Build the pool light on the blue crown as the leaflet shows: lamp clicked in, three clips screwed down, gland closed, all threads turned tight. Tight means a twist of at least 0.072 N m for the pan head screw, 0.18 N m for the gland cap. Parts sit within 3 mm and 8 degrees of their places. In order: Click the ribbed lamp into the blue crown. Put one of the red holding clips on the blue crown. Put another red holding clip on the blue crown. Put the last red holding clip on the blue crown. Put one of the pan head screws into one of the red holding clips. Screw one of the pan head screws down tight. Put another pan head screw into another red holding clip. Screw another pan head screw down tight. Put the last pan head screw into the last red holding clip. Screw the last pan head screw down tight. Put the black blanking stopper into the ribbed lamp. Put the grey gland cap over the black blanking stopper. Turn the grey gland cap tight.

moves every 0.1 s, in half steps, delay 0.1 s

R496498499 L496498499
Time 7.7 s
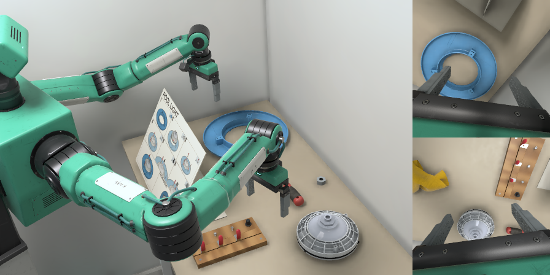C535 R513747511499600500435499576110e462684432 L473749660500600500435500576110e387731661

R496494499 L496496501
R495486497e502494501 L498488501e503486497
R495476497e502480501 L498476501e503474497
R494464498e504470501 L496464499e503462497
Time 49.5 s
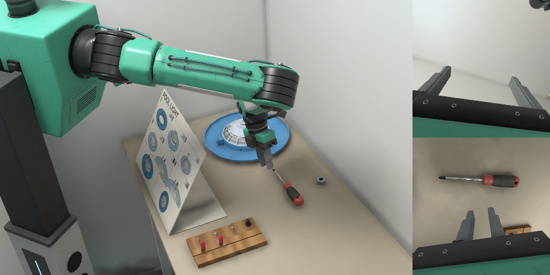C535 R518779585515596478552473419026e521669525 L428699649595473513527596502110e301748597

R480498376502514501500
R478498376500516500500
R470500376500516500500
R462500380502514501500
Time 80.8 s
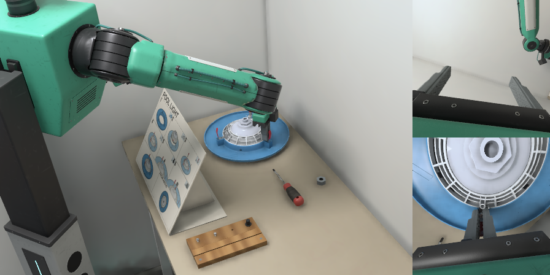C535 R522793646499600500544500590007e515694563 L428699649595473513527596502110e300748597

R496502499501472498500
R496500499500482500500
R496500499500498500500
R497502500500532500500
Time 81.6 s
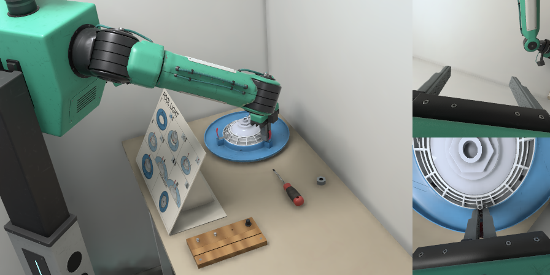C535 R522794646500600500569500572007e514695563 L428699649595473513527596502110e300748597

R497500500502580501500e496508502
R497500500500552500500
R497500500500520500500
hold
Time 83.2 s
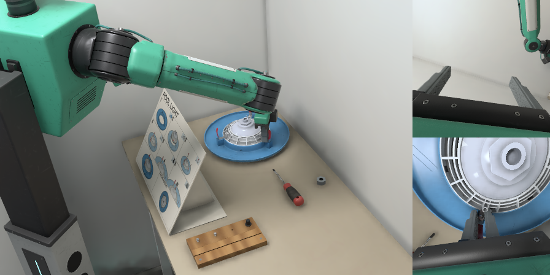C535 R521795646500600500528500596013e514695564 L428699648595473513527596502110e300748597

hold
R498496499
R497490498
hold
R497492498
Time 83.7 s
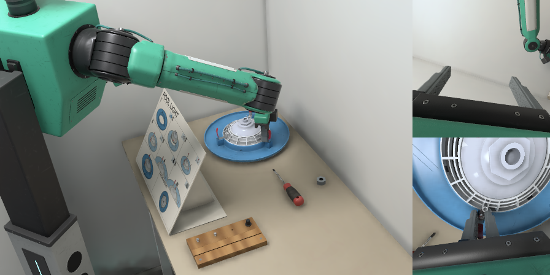C535 R521794646500600500528500596013e515695564 L428699649595473513527596502110e300748597

hold
hold
R499498502500512500494
R499498502500530500500
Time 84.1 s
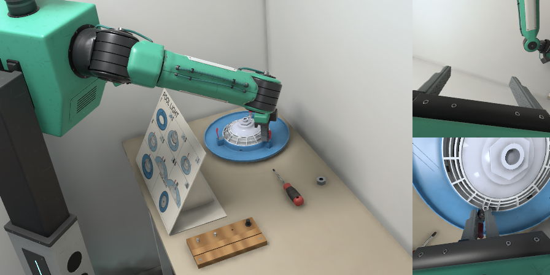C535 R521793646500600500529500596013e515694564 L428699649595473513527596502110e300748597

R499498502500564500500e496504502
R499498502500594500500
R500498500500610500500
R500498500501606498500
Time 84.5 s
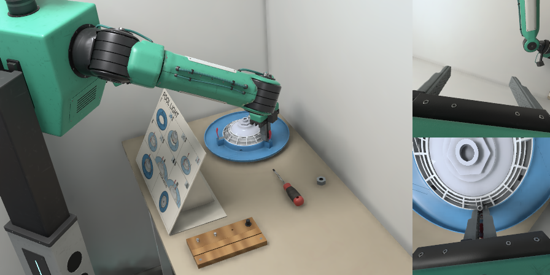C535 R522793647499600500573501568007e514695564 L428699649595473513527596502110e300748597

R498498499500568497500e498506503
hold
R497498498500504500500
hold
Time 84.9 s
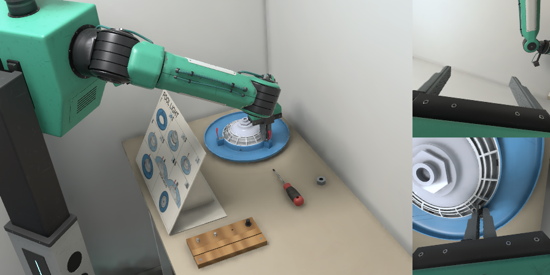C535 R522793647500600500594500534007e514697564 L428699649595473513527596502110e300748597

R497498498500498500505
R497498498500488500500
R496498499500474500500
R496496499500440500500
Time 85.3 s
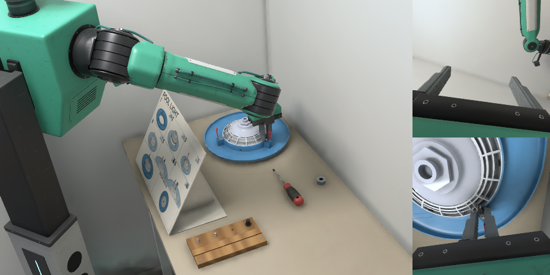C535 R522794647500600500592500539012e514697563 L428699649595473513527596502110e301748597

R497498498500406500500
R498498496500388500500e505486506
R498498496500392500500
R497498498500430500500
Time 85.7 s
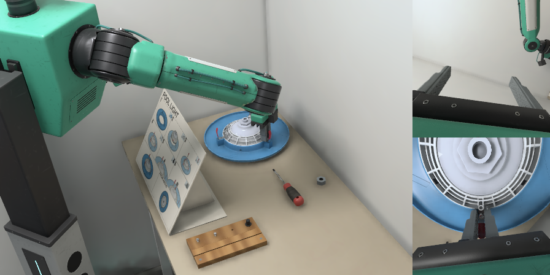C535 R522794646500600500548500588012e514695564 L428699649595473513527596502110e300748597

hold
hold
hold
R498496499500514500495
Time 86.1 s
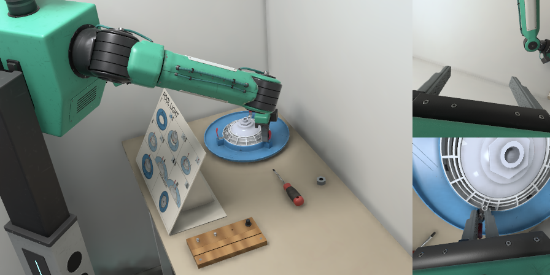C535 R522794646500600500528500596012e515694564 L428699649595473513527596502110e300748597

R497496500500532500500
R499496502500564500500
R499496502500594500500e495508504
R500496503500608500497
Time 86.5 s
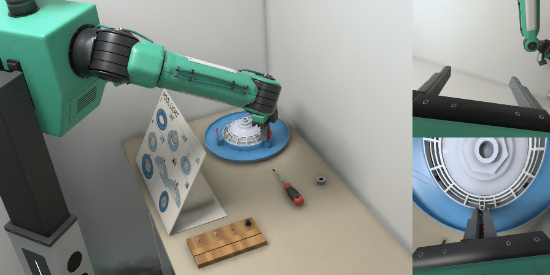C535 R522794646500600500558500581008e514695564 L428699649595473513527596502110e300748597

R502496501500606500500
R500496500500568500500
hold
R498496499500504497500
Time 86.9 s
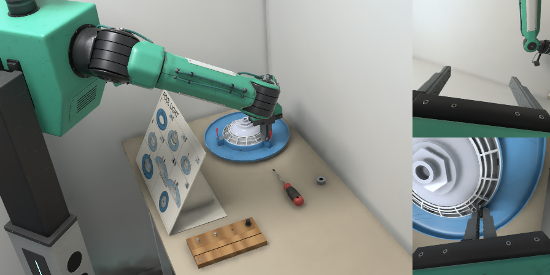C535 R522794647499600500594501534008e513697563 L428699649595473513527596502110e300748597

hold
hold
R497496498500488500505
R497496498500472500500e504492505
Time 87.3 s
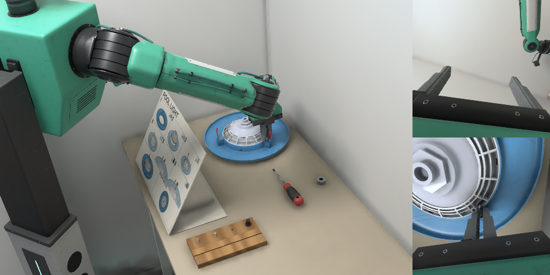C535 R522794647500600500594500534011e513697563 L428699649595473513527596502110e300748597

R496498499500438500500
R496498499500404500500
R495498497500388500500
R495496497500392500500e505486506
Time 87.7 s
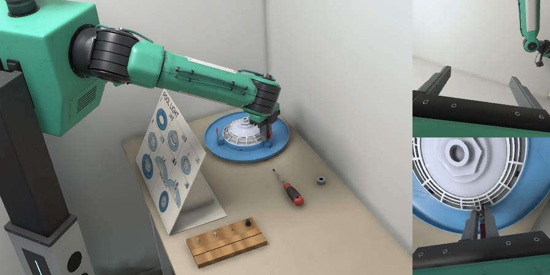C535 R522794647500600500564500577013e514696564 L428699649595473513527596502110e300748597

R497496498500430500500
R498496499500472500500
hold
hold
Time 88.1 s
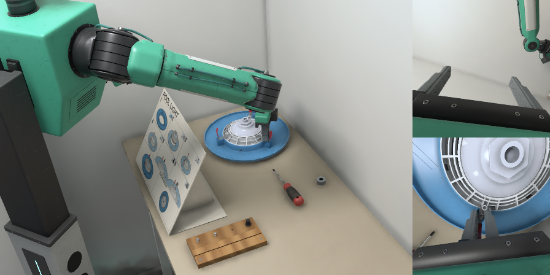C535 R522794646500600500527500596013e515694564 L428699649595473513527596502110e300748597

R497498500500514500495
R497498500500532500500
R497498500500566500500
R499498502500594500500
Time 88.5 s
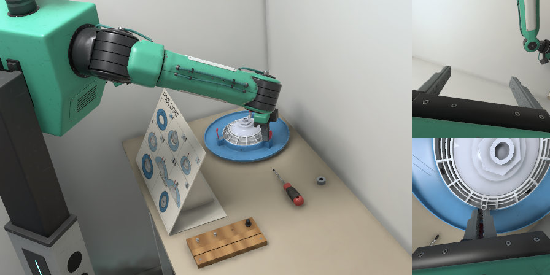C535 R522794646500600500543500590008e514694564 L428699649595473513527596502110e300748597

R499498502500608500500e496510502
R499498502500606500497
R499498502500568500507
R497498500500526500500
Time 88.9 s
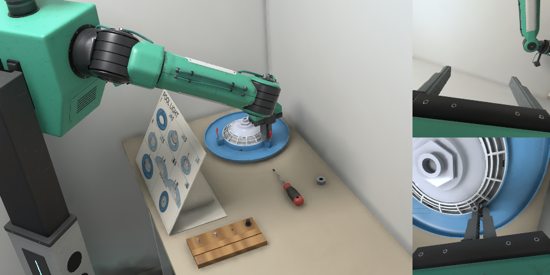C535 R522794647499600500592501539007e514697564 L428699649595473513527596502110e300748597

hold
hold
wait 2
R497498500501490498510
R497498500500474500505
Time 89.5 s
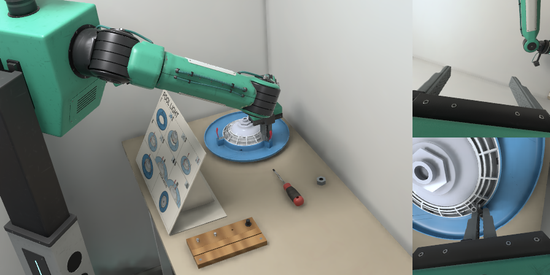C535 R522794647499600500594501534008e513697564 L428699649595473513527596502110e300748597

R496498499500438500500
R497498498500404500500e505488506
R495498497500388500500
R495496497500392500500
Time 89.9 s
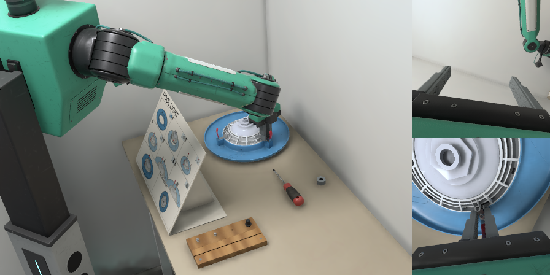C535 R522794647500600500571500570013e514696564 L428699649595473513527596502110e300748597

R497496498500430500500
R498496499500474500500
R498498499
R497498498500500500500
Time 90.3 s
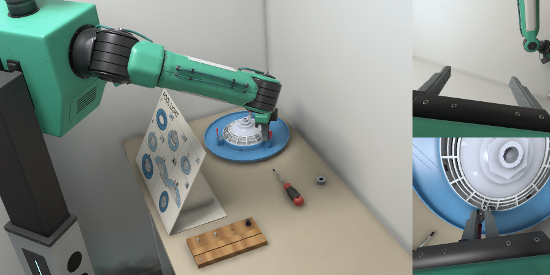C535 R522794647500600500528500596013e515695564 L428699649595473513527596502110e301748597

R497498498500502500495
R498498499500514500500
R497498500500530500500e498500506
R499498502500564500500
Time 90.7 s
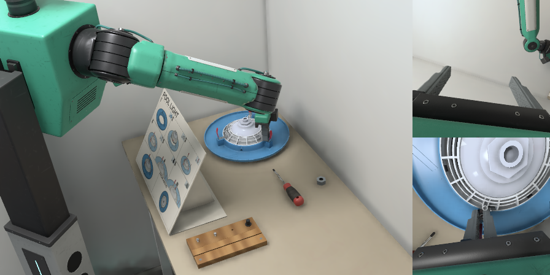C535 R522794647500600500531500595008e515695564 L428699649595473513527596502110e301748597

R499498502500594500497
R499498502501610498500
R500498500501606498500e494510501
R500498500500568500500
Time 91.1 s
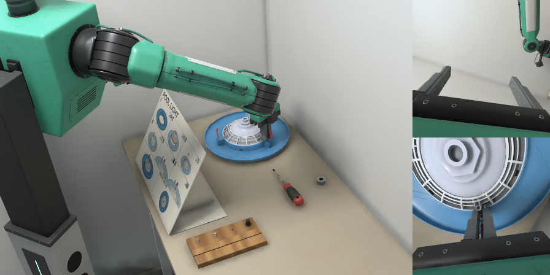C535 R522794647500600500579500561007e514697564 L428699649595473513527596502110e300748597

hold
hold
hold
R497498500500490500506
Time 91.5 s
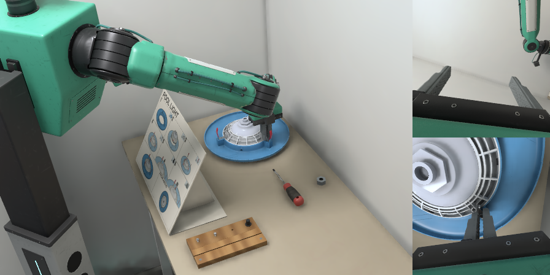C535 R522794647500600500594500535007e513697564 L428699649595473513527596502110e300748597

R496498499500474500500
R496498499500438500500
R497498498500404500500
R495496497500388500500e507486505
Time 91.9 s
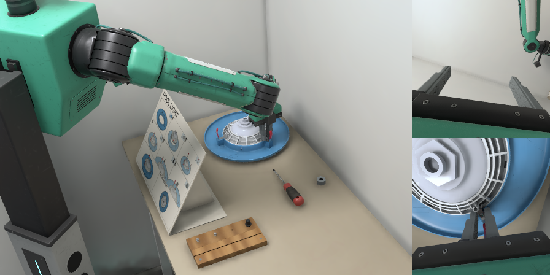C535 R522794647499600500584501555013e513697564 L428699649595473513527596502110e300748597

R495498497500392500500
R498498496500430500500
hold
hold
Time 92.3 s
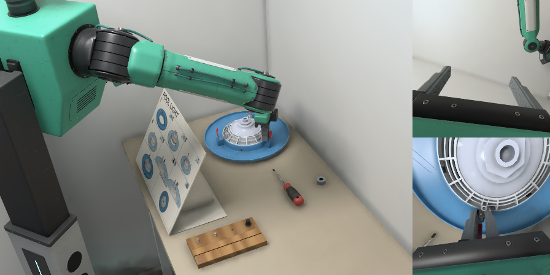C535 R522794647500600500529500596013e514695565 L428699649595473513527596502110e300748597

hold
R497496500500514500494
R497496500500532500500
R497496500501564498500e498504503
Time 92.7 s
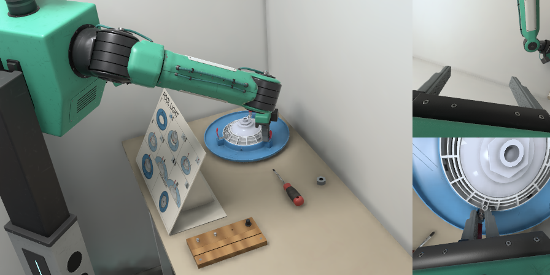C535 R522794647500600500530500595008e514695565 L428699649595473513527596502110e300748597

R499496502501594498500
R499496502500610500500
R499496502500604500500e495512504
R499496502500566500500
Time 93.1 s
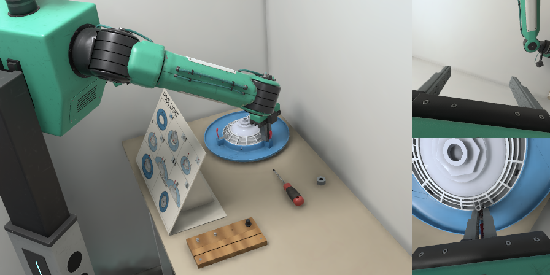C535 R522794647500600500579500561008e514696564 L428699649595473513527596502110e300748597

R497496500501526498500
hold
hold
R497496500500488500505
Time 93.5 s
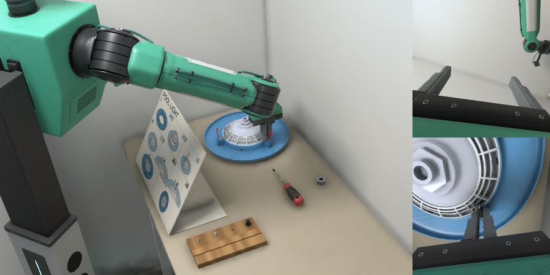C535 R522794647500600500594500535008e513697564 L428699649595473513527596502110e300748597

R496496499500472500500
R497498498500438500500
R495498497500406500500
R495498497500388500500e506486509
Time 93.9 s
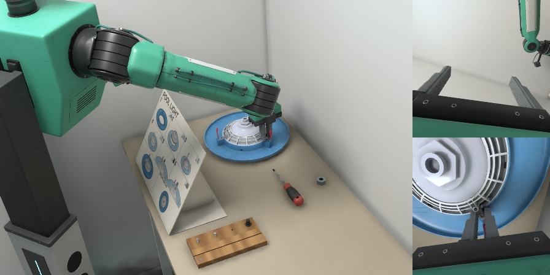C535 R522794647500600500584500555013e514696564 L428699649595473513527596502110e300748597

R495498497500392500500
R497498498500432500500
R497498498500474500500
hold
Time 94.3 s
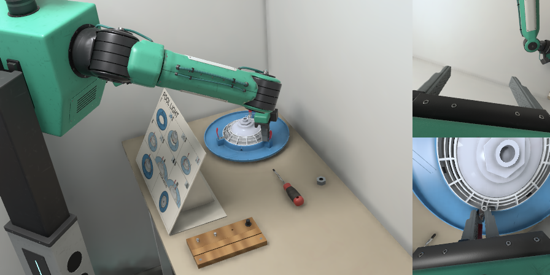C535 R522794647500600500529500596013e515694565 L428699649595473513527596502110e300748597

hold
R497496500500514500495
R497496500500532500500
R497498500500564500500
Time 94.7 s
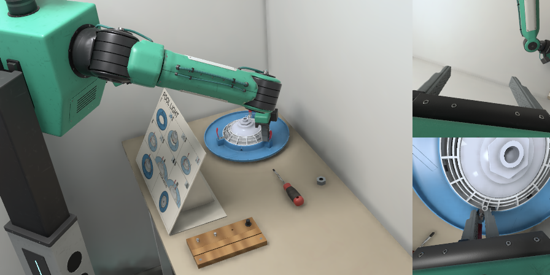C535 R522794647500600500531500595008e515694565 L428699649595473513527596502110e300748597

R499498502500594500497e495510504
R499498502500610500500
R500498500500604500500
R498498499500566500500
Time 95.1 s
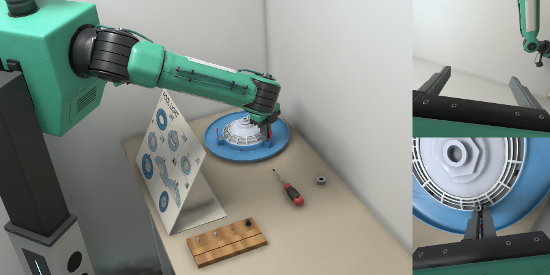C535 R522794647500600500580500561007e514696564 L428699649595473513527596502110e300748597

R498498499500526500500
hold
hold
R496498499500490500506
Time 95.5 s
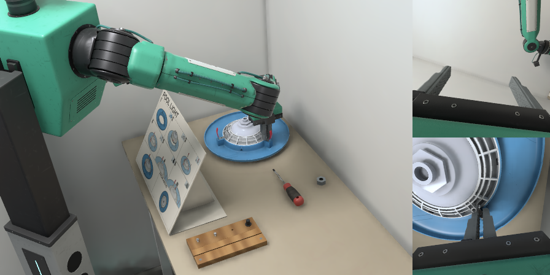C535 R522794647499600500594501535007e513697564 L428699649595473513527596502110e300748597

R496498499500472500500
R497498498500438500500e504490508
R496496499500404500500
R496496499500388500500
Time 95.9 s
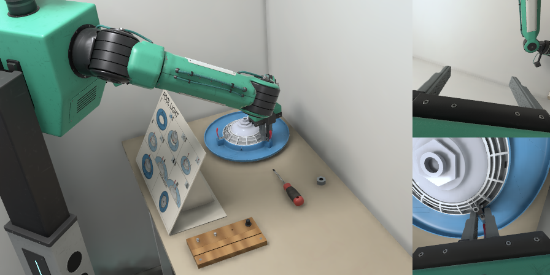C535 R522794647499600500584501555013e513697564 L428699649595473513527596502110e300748597

R495498497500392500500e505488506
R498496496500430500500
hold
hold
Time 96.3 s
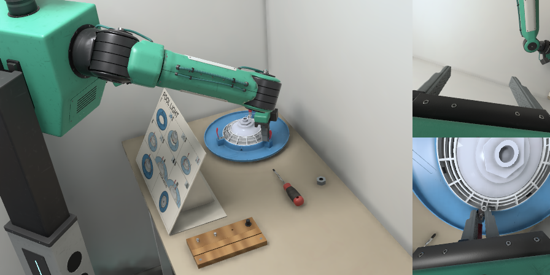C535 R522794647500600500529500596013e515694565 L428699649595473513527596502110e300748597

hold
R497498500500514500494
R497498500501532498500
R497498500501564498500
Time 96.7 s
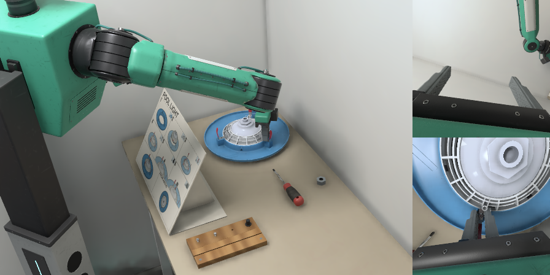C535 R522794647499600500530501595008e515694565 L428699649595473513527596502110e300748597

R499498502500594500500
R499498502500610500500e493510503
R499498502500604500500
R498498499500566500500
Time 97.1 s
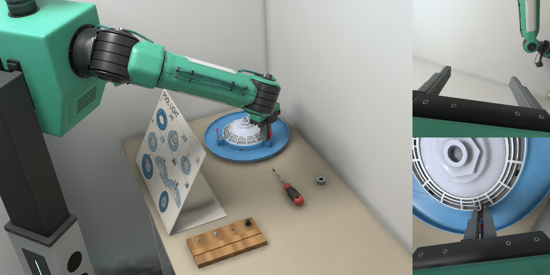C535 R522794647500600500579500561008e514696564 L428699649595473513527596502110e300748597

R498498499500526500500
hold
hold
R496498499501488498505
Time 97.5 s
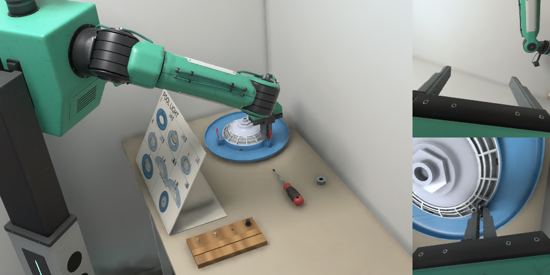C535 R522794647499600500594501535008e513697564 L428699649595473513527596502110e300748597

R496498499501472498500
R496498499500438500500
R497496498500404500500e506488509
R495498497500388500500
